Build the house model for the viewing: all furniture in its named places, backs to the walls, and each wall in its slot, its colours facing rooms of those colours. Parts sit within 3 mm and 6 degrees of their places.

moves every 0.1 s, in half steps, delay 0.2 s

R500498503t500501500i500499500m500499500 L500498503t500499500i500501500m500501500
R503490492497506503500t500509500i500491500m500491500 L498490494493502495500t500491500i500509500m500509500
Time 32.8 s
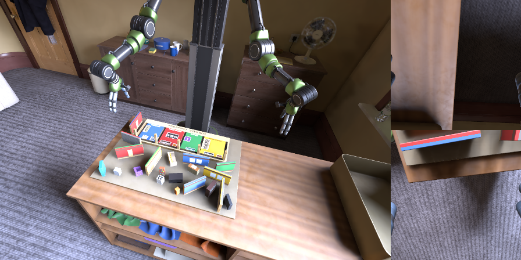C543 R404653461500600500473500404126t500425646i512574647m488574647e433568519 L633653438500600500527500596126t500575645i512426647m488426647e593578498

R508478469491516505500t500512500i500488500m500488500 L493478480481504487500t500488500i500512500m500512500
R517462443485528507500t500511500i500489500m500489500 L482452468463506479500t500489500i500511500m500511500
R524446418481540509500t500510499i500490499m500490499 L471424464448510471500t500489500i500511500m500511500
R532428403478550508500t500511500i500489500m500489500 L461396470439510466500t500489500i500511500m500511500
R543414394476558505500t500511500i500489500m500489500 L453372485434510464500t500489500i500511500m500511500
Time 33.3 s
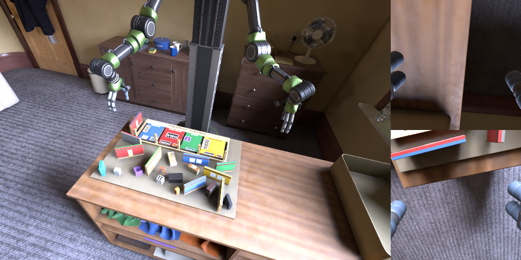C543 R405650455497600496464495407106t500437646i512561647m488561647e434567518 L632649434507599488530509595107t500563646i512439647m488439647e590581502

R554402392476562503500t500512500i500488500m500488500 L446356502436510466500t500489500i500511500m500511500
R565394395479564497500t500511500i500489500m500489500 L445348519440508470500t500489500i500511500m500511500
R575388403482564492500t500511500i500489500m500489500 L447348533444508475500t500489500i500511500m500511500
R584386414485564486500t500511500i500488500m500488500 L449350545446506478500t500498500i500502500m500502500
R589384425489560481500t500512500i500488500m500488500 L452354555450506482500t500487498i500510499m500510499
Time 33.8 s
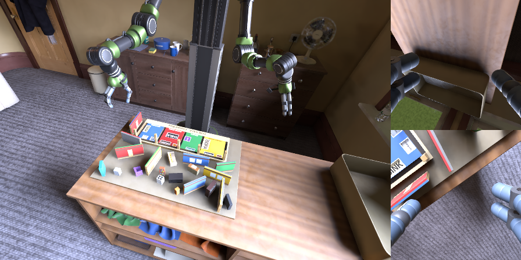C543 R415632433489598484431481431073t500454646i512544647m488544647e437563512 L623623432526581448541539582074t500546646i512455647m488455647e577593524

R594386437493556477500t500512500i500488500m500488500 L455360561454506484500t500499500i500501500m500501500
R589394449497548476500t500512500i500488500m500488500 L462374560460504487500t500485498i500512499m500512499
R578408464500538479500t500506500i500495500m500495500 L468396554467504489500t500502500i500501500m500501500
R560432477501528483500t500509497i500493498m500493498 L477424541477502491500t500502500i500499500m500499500
Rt500503500i500497500m500497500 L485456526i500496500m500496500
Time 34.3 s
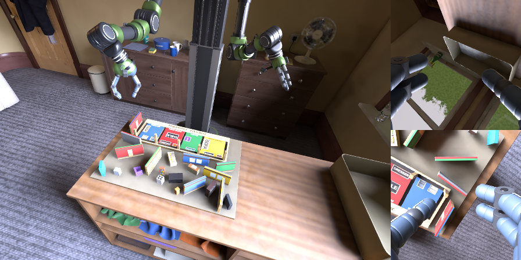C543 R433610419495598481407488464039t500471646i512527647m488527647e442558507 L614595441532557424550558565053t500534645i512465646m488465646e571597543

R516482497t500508498i500494499m500494499
Rt500518494i500486496m500486496 L498492504
Rt500501500i500499500m500499500
Rt500509497i500492498m500492498
Rt500491504i500505503m500505503
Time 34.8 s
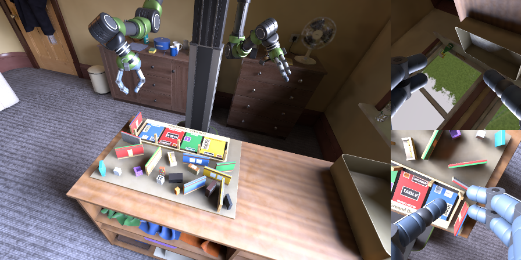C543 R439603416499598482404494473014t500486642i512517644m488517644e443556505 L612587445533550420552561560060t500539645i512462646m488462646e569598549

Ri500503502m500503502
R500498506m500505502
R500496506 L500498506
R500496506i500501500
hold
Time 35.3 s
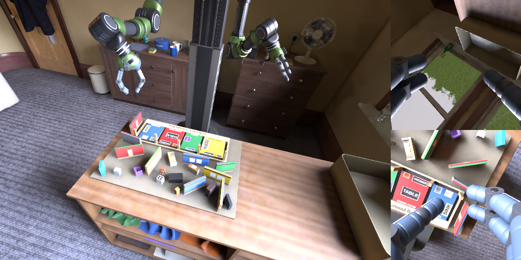C543 R439603416499598482404494473024t500478645i512520647m488520647e443557505 L612587445533550420552561560060t500539645i512462646m488462646e569598549

R500498506
hold
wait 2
B504498500
B512493500
B523487500
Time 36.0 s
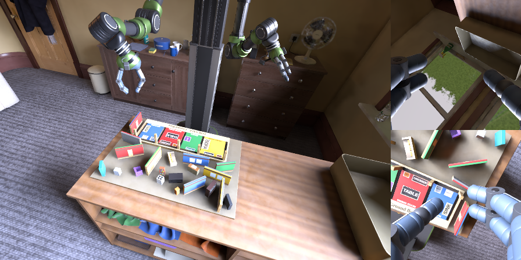C543 R439603417499598482404494473026t500478646i512521647m488521647e443557506 L612587445533550420552561560060t500539645i512462646m488462646e569598549

L492498497500500500500 B533482500
B541477500
B546474500
B549472500
B550472500
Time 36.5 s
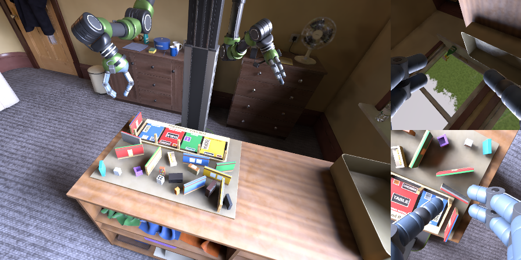C543 R427603405499598482404494473026t500478646i512521647m488521647e433557495 L600587434532550420552561559060t500539645i512462646m488462646e559598539

L505498509 B549473500
B545475500
B538479499
B530483500
B521489500
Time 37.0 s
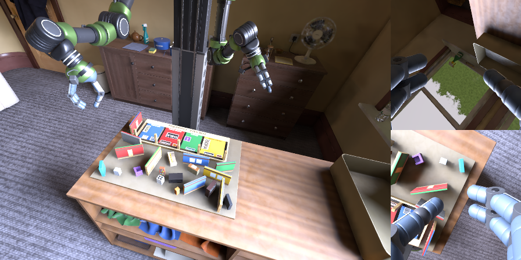C543 R408603386499598482404494473026t500478646i512521647m488521647e413557475 L581587415533550420552561560060t500539645i512462646m488462646e538598519

B511494500
hold
hold
hold
hold
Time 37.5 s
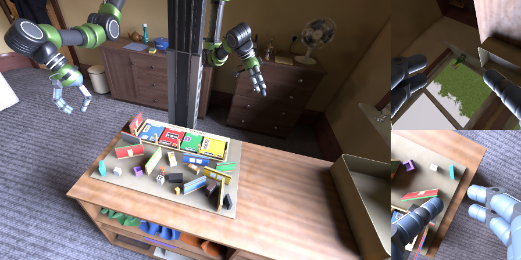C543 R400603378499598482404494473026t500478646i512521647m488521647e405558468 L573587407533550420552561559060t500539645i512462646m488462646e530598511

hold
hold
hold
hold
hold
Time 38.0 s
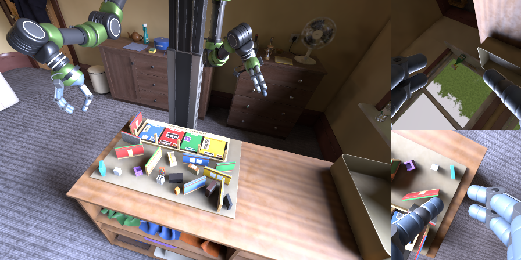C543 R400603378499598482404494473026t500478646i512521647m488521647e405557467 L573587407533550420552561559060t500539645i512462646m488462646e531598511

hold
hold
hold
R499508493
R499516490499498498500
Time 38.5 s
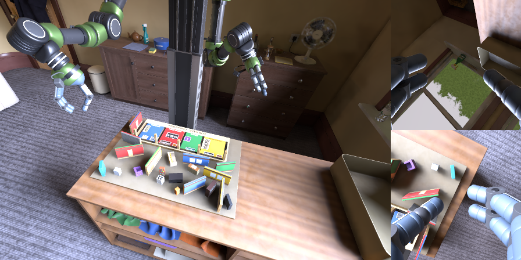C543 R400603379499598482404494473026t500478646i512521647m488521647e405557468 L574587407533550420552561559060t500539645i512462646m488462646e531598511

R499516490
hold
hold
hold
hold
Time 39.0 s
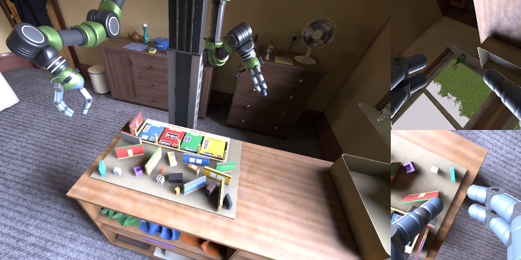C543 R400606377500598482404494472026t500478646i512521647m488521647e405555466 L574587407533550420552561559060t500539645i512462646m488462646e531598511

hold
R500500503 L500500503
R500506503e499502496 L500506503e500508497
R501516504e499512496 L500516503e500518497
R501526504e499524496 L500528503e500530497
R501538504e499534496 L500540503e500542497
R500548503e499542496 L500550503e502550499
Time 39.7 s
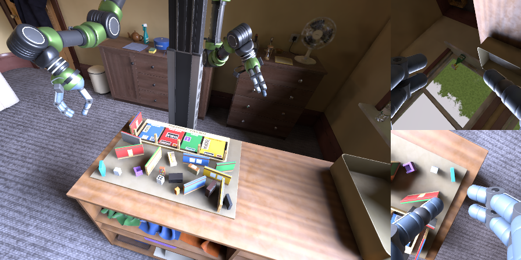C543 R400606377500598482404494472026t500478646i512521647m488521647e405556466 L574588407533550420552561559060t500539645i512462646m488462646e531599511

R500560503e499548496 L500560503e500554503
R500562503e499548496 L500562503e500556503
R500560503e499550496 L500560503e498554501
R500554503e499548496 L500556503e502554499
R501552504e499548496 L500552503e500554497
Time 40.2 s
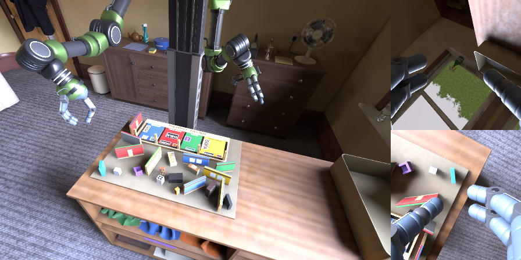C543 R400617377500598482404494472026t500478646i512521647m488521647e405565466 L574599407533550420552561559060t500539645i512462646m488462646e530608512

R501550504e499548496 L500550503e502554496
R501552504e499548496 L500552503e500554497
R500552503e499548496 L500550503e502554496
R500554503e499548496 L500554503e500554497
R500552503e499548496 L500552503e500554497
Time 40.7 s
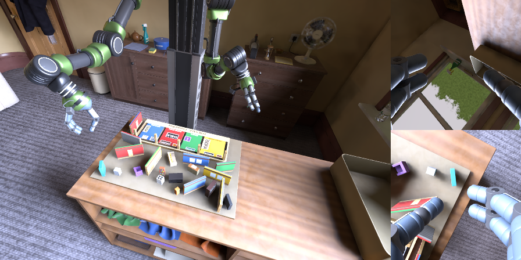C543 R400628377500598482404494472026t500478646i512521647m488521647e405576466 L574610407533550420552561559060t500539645i512462646m488462646e530619512

R500552503e499548496 L500552503e500554497
R500550503e499548496 L500550503e502554496
R500550503e499548496 L500550503e500554494
R500552503e499548496 L500552503e500554497
R500552503e500548497 L500552503e500554497
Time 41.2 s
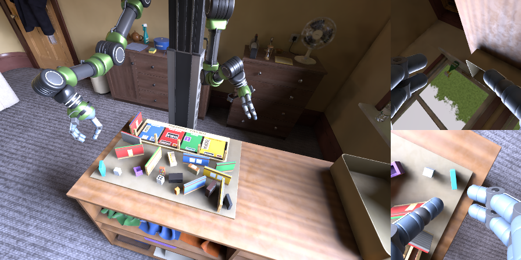C543 R400639377500598482404494472026t500478646i512521647m488521647e405587466 L574621407533550420552561559060t500539645i512462646m488462646e530629512

R501550504e500548497 L500552503e500554497
R501552504e500548497 L500552503e500554497
R501550504e500548497 L500550503e502554496
R500552503e499548496 L500552503e502554496
R500550503e499548496 L500552503e502556496
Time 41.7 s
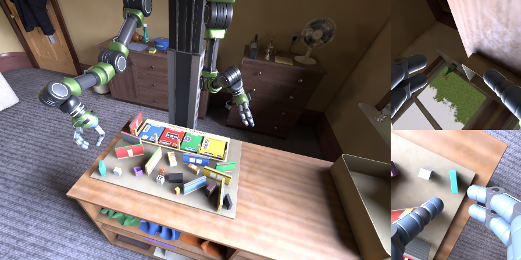C543 R400650377500598482404494472026t500478646i512521647m488521647e405598466 L574631407533550420552561559060t500539645i512462646m488462646e530640512

R500552503e499550496 L500554503e500556497
R500554503e499550496 L501554502e500556497
R500552503e499550496 L501552502e502556496
R500554503e499550496 L500554503e502556496
R500554503e499550496 L498554501e500556497
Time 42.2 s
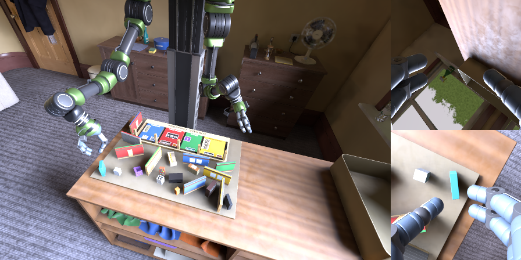C543 R400661377500598482404494472026t500478646i512521647m488521647e405609466 L574642407533550420552561559060t500539645i512462646m488462646e530651512

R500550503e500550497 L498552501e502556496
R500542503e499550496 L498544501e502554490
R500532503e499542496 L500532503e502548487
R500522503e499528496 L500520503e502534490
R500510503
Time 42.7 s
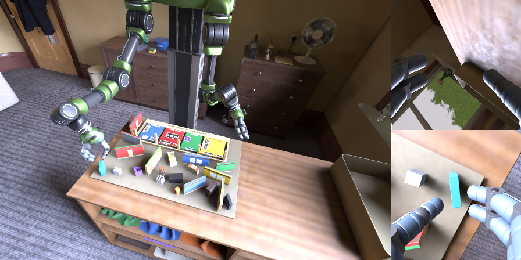C543 R400671377500598482404494472026t500478646i512521647m488521647e405620466 L574653407533550420552561559060t500539645i512462646m488462646e530662512

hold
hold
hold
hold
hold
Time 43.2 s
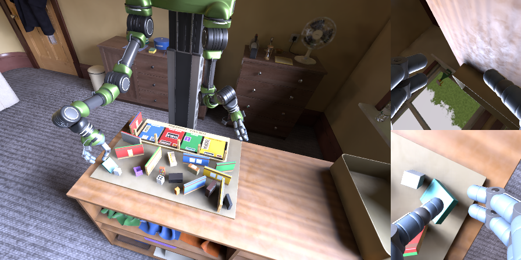C543 R400674377500598482404494472026t500478646i512521647m488521647e405624466 L574656407533550420552561559060t500539645i512462646m488462646e531666511

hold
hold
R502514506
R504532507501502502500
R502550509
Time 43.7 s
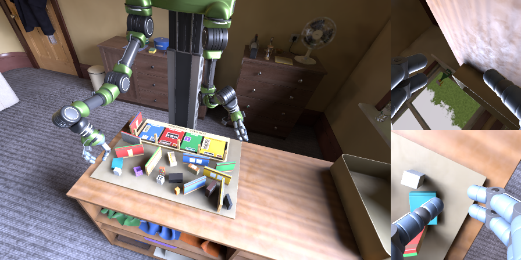C543 R400674377500598482404494472026t500478646i512521647m488521647e405624466 L574656407533550420552561559060t500539645i512462646m488462646e531666511

R501556507
R501556507
R501548504
R500532503
hold
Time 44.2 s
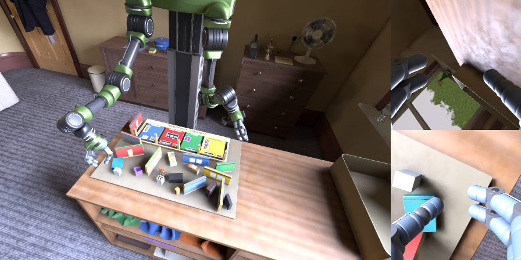C543 R401683378499598482404494473026t500478646i512521647m488521647e405625467 L574656407533550420552561559060t500539645i512462646m488462646e531666511

hold
Rt500505500i500495500m500495500
hold
Rt500505500i500495500m500494500
Rt500505500i500494500m500494500
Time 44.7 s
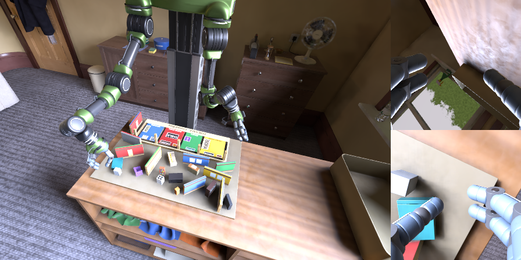C543 R401687378499598482404494473024t500479646i512520647m488520647e405625467 L574656407533550420552561559060t500539645i512462646m488462646e531666511

Rt500505500i500495500m500494500
Rt500505500i500494500m500494500
Rt500505500i500494500m500494500
Rt500505500i500494500m500494500
Rt500505500i500494500m500494500
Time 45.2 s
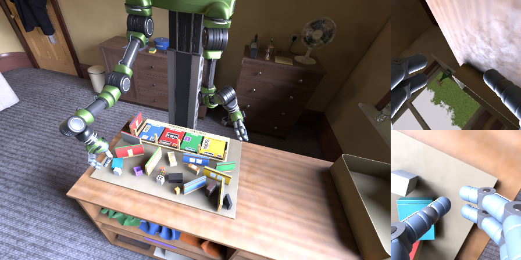C543 R401687378499598482404494473008t500487646i512512647m488511647e405625467 L574656407533550420552561559060t500539645i512462646m488462646e531666511

Ri500498500m500498500
R500494503t500504498i500496498m500496498
R500476503t500508496i500493497m500493497
R500450503t500511495i500491496m500491496
R500416503t500507497i500494498m500494498
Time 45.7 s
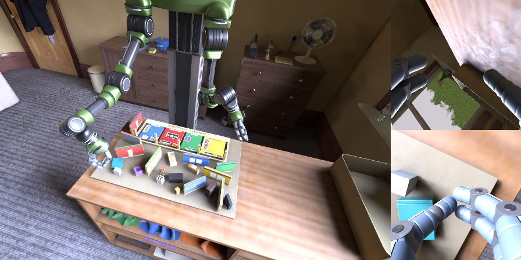C543 R401687378499598482404494473000t500493645i512505647m488505647e405625467 L574656407533550420552561559060t500539645i512462646m488462646e531666511

R500390503t500501500i500499500m500499500
R500384503
R501394504
R501428504
Rm500498499
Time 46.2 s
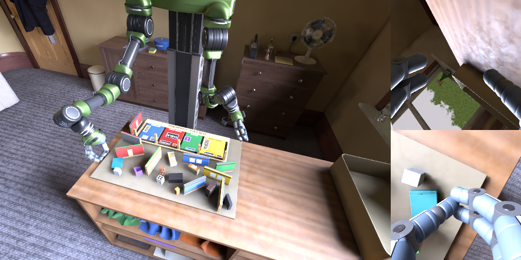C543 R401672377499598482404494473000t500495645i512503646m488503646e405625467 L574656407533550420552561559060t500539645i512462646m488462646e531666511

hold
hold
hold
hold
hold
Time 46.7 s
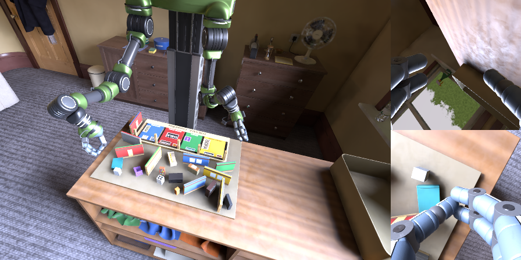C543 R401663378499598482404494473000t500495645i512504646m488503646e405623466 L574656407533550420552561559060t500539645i512462646m488462646e531666511

hold
R500498500
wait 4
R500496503t500500499i500500499m500500499
R500492503t500493500i500507500m500507500
Rt500486501i500515501m500515501
Rt500485501i500516501m500517501
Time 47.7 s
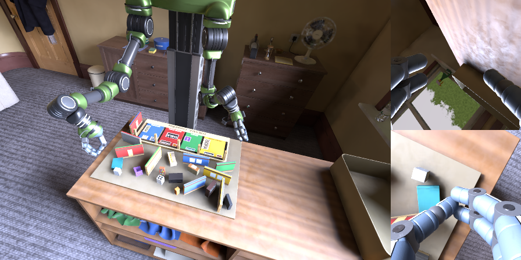C543 R401663377499598482404494473000t500494644i512504646m488504646e405623465 L574656407533550420552561559060t500539645i512462646m488462646e531666511

Rt500489501
hold
Ri500503500
hold
R487500506497504500500t500498500i500503500m500502500 L496500493503508503500t500492500i500508500m500508500
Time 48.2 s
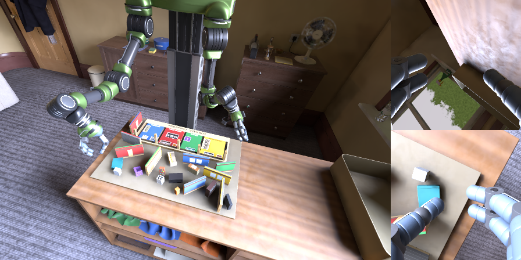C543 R401662377499598482404494473025t500478646i512520647m488521647e405622465 L574656407533550420552561559060t500539645i512462646m488462646e531666511

R462504514492508499500 L487504476508522506500t500488500i500512500m500512500
R427510529486516499500t500498500 L474510446518542508500t500488500i500512500m500512500
R395516547480524501500 L458514415528564508500t500488500i500512500m500512500
R372516566474530504500 L449518396537578503500t500496499i500503499m500503499
R364514584470532505500 L445518391544588493500t500486495i500511497m500511497
R365508601468534506500 L448516397551590485500t500499500i500501500m500501500
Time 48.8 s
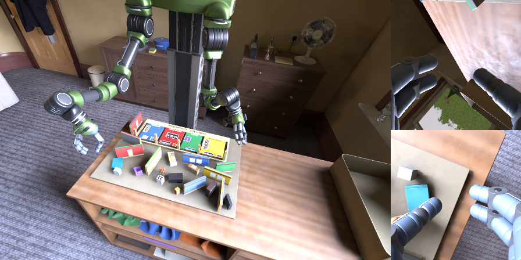C543 R392663381497597476402493480030t500476646i512523647m488523647e401628471 L570658400516557420560559554035t500526645i512474647m488474647e533666503

R372502614468534506500 L451512404556590475500t500489497i500509498m500509498
R382494627470534508500 L451512407559586470500t500503503i500499502m500499502
R394486637471534509500 L449516401563582466500t500495499i500505499m500505499
R409478645469534511500 L443524398565576462500t500486495i500512497m500512497
R424470651471534512500 L443532398562570459500t500504501i500499501m500499501
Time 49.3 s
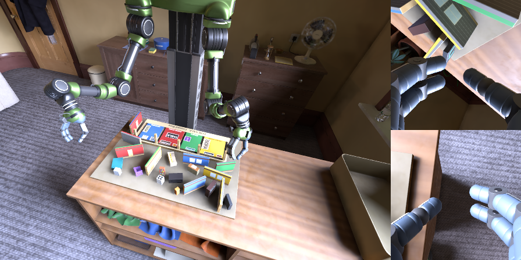C543 R365665399486590458401487506030t500476646i512523647m488523647e395647493 L559662379481583447590536524017t500516643i512482645m488482645e539658474

R441464658472534514500 L448542413554560464500i500495502m500495502
R455456661473534515500 L462548435543546470500
R470450661473532515500 L476544460528532481500
R486444658475530517500 L490530482
R497444640479528516500
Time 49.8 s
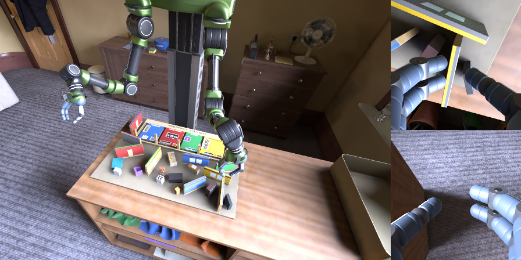C543 R349659429468578446407483532030t500476646i512523647m488523647e400660518 L548669361489599494599510488021t500520645i512481646m488481646e533641448

R506448617482524513500
R508462583488516511500
R505478546
hold
hold
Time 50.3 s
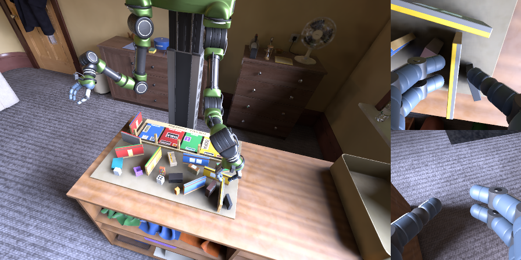C543 R347648456451565443416481551030t500476646i512523647m488523647e412665534 L547673359494600501598506481024t500521645i512480647m488480647e532638445

hold
hold
L498518504
L497540505502500499500
L497556505
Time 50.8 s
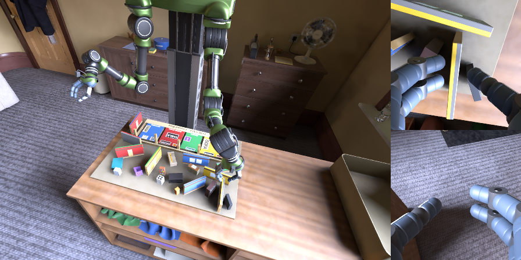C543 R348647458449564443417480552030t500476646i512523647m488523647e414666536 L547673359494600501598506481024t500521645i512480647m488480647e532638445

L498554504
L500536503
L500518503
L500506503
Lt500497500i500504500m500504500
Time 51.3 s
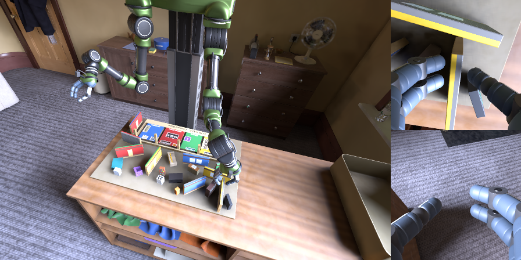C543 R348647458449564443417480552030t500476646i512523647m488523647e414666536 L547682359494600502598506481024t500521645i512480647m488480647e531640447

Lt500496500i500505500m500505500
Lt500496500i500505500m500505500
Lt500496500i500505500m500505500
Lt500496500i500505500m500505500
Lt500496500i500505500m500505500
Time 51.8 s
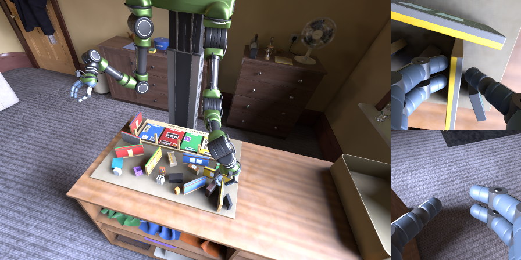C543 R348647458449564443417480552030t500476646i512523647m488523647e414666536 L547683359494600502598506481017t500518645i512484647m488484647e531640447

Lt500496500i500505500m500505500
Lt500499500i500501500m500501500
Lt500496498i500503498m500504498
Lt500492496i500506497m500506497
L501496502t500489495i500508496m500508496
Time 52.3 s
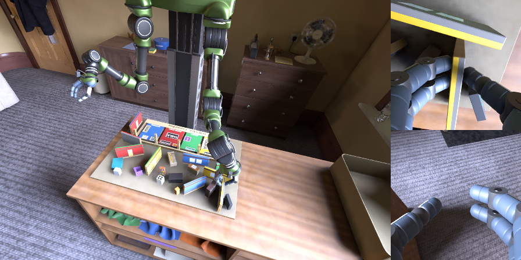C543 R348647458449564443417480552030t500476646i512523647m488523647e414666536 L547683359494600502598506481010t500515646i512488647m488488647e531640447

L501488502t500490496
L501476502i500508497m500508497
L500464503
L500458503
L498466501
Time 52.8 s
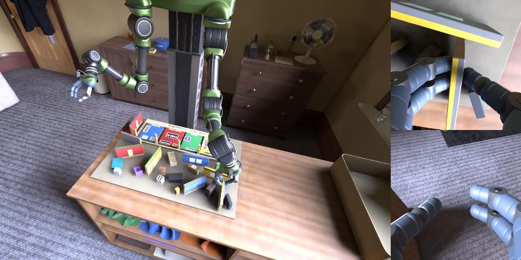C543 R348647458449564443417480552030t500476646i512523647m488523647e414666536 L547682359494600502598506481007t500513645i512489646m488489646e531640447

hold
hold
hold
hold
L501474502
L500446503
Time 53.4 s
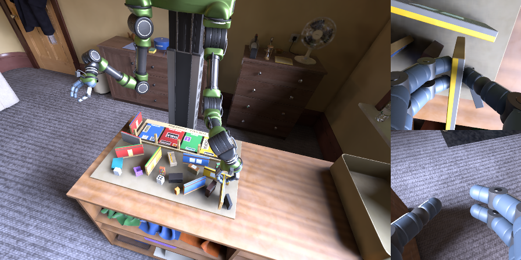C543 R348647458449564443417480552030t500476646i512523647m488523647e414666536 L547677359494600502598506481007t500513645i512489646m488489647e531639446

L490410506498502501500
L472392514498506501500
L434400528498516501500
L396422542500526500500
L367452555500534500500
